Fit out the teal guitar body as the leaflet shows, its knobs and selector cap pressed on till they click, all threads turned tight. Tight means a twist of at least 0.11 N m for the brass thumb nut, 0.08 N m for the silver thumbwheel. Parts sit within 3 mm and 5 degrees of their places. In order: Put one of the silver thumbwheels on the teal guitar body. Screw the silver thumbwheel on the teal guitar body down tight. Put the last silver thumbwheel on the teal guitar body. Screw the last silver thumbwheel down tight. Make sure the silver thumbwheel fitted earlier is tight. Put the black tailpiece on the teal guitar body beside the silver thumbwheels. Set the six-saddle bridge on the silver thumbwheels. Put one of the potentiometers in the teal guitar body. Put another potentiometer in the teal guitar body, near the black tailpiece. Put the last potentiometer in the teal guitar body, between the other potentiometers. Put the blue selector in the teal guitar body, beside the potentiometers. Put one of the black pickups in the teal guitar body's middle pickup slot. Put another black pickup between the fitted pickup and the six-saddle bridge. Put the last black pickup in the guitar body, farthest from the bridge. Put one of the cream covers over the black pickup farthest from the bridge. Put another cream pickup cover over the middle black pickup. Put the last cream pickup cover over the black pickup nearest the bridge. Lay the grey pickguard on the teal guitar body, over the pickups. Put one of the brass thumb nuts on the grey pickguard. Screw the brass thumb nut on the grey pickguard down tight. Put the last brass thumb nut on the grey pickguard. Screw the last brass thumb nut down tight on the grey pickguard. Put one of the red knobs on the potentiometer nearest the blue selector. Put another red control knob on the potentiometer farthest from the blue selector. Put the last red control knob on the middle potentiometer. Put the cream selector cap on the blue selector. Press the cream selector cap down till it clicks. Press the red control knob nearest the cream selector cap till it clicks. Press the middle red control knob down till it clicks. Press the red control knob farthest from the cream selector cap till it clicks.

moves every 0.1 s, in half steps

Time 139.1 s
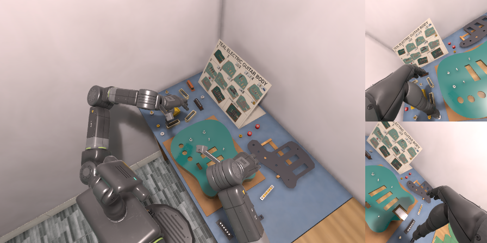C556 R533687318500600500574500567096t515488623i521606624m504606625r487607622l472604602e539671233 L477703391500600500426500433096t515512623i521394624m504394625r487393622l472396602e393685406

R497498499 L497498499
R497494499 L497494499
R497484497e505500509 L497484497e506500500
R496472495e507496510 L497470497e510494499
R496462495501500497500e503484510 L497460497501500497500e508484498
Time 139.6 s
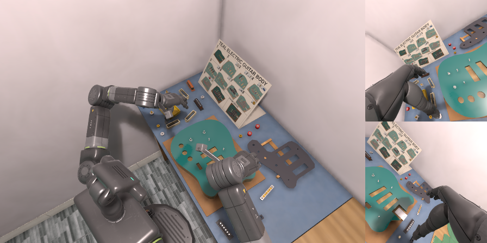C556 R532684318500600500574500567096t515488623i521606624m504606625r487607622l472604602e540671235 L477700390500600500426500433096t515512623i521394624m504394625r487393622l472396602e394684406

R497454497e502476512 L497454497e507478496
R496446499e498470513 L497446497e510470493
R497450499e497470511 L499450498e508468491
R499460498e497472505 L500460500e504470492
R500460500e497470503 L499460498e502468493
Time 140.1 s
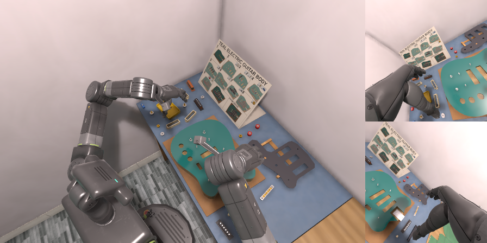C556 R532671318501600500574499567096t515488623i521606624m504606625r487607622l472604602e539663237 L476686390501600500426501433096t515512623i521394624m504394625r487393622l472396602e395677405

R500462500e497470503 L497462499e502468493
R497460499e497470503 L497460499e502468493
R497460499e496468501 L499460498e502468493
R499458498e497468503 L499458498e504466492
R499460498e497468503 L500460500e502466493
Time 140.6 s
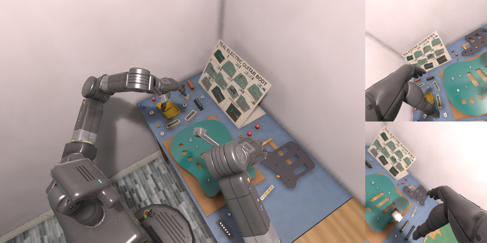C556 R532660318501600500574499567096t515488623i521606624m504606625r487607622l472604602e538654238 L477676390501600500426501433096t515512623i521394624m504394625r487393622l472396602e396668403

R500462500e497468503 L500462500e503468495
R498460501e497470505 L497462499e503470495
R497460499e497470505 L497460499e503470495
R499464498e499472503 L497464499e503470497
R499462498e499470504 L499460498e505468496
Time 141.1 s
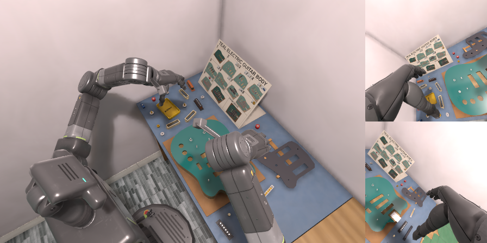C556 R532650318501600500574499567096t515488623i521606624m504606625r487607622l472604602e538646239 L477666390501600500426501433096t515512623i521394624m504394625r487393622l472396602e396660401

R499456498501500502500e498468507 L500458500e507466496
R500462500e499472509 L500462500e507470496
R500466500e501474508 L499466498501500502500e506474498
R498462501e501472508 L497462499e508470498
R497462499e501474510 L497462499e508474498
